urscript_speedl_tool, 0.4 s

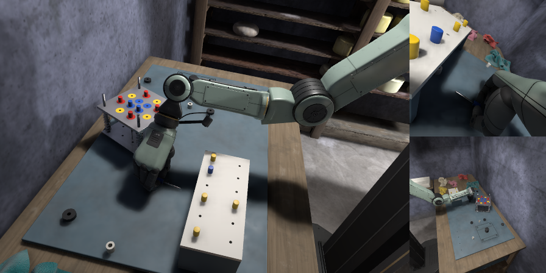R -58 602 482, 0 100 0, -42 0 -91, 2, tips 22 40 129, 24 68 131, 8 53 89, -13 49 79. Base. Camera 1493, 8 66 75, 99 -12 0

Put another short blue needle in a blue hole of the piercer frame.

speedl(in_tool([0.000, 0.000, -0.032, 0.00, 0.00, 0.00]), a=5)
rq_move(255)
set_thumb([0.002, 0.006, -0.004])
set_index([0.003, -0.006, -0.003])
set_middle([0.000, 0.000, -0.016])
set_ring([0.000, 0.000, -0.015])
set_base([0.000, 0.000, 0.000])
